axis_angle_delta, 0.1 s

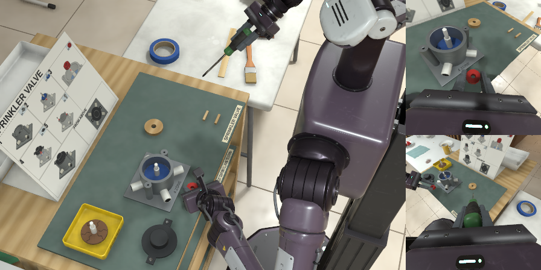R 384 -339 271, 54 55 -64, 71 -70 -1, 29. L 375 66 70, 53 -53 -66, -70 -71 0, 32. Base. Camera 91 801 1434, 19 -55 -81, -94 -35 1

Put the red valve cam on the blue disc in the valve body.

right position: -0.1 0.0 0.0; gripper: 0.0
left position: 1.1 -0.1 4.0; rotation: -0.43 -0.06 -0.90 0.1; gripper: 0.0
base: 0.0 0.0 0.0
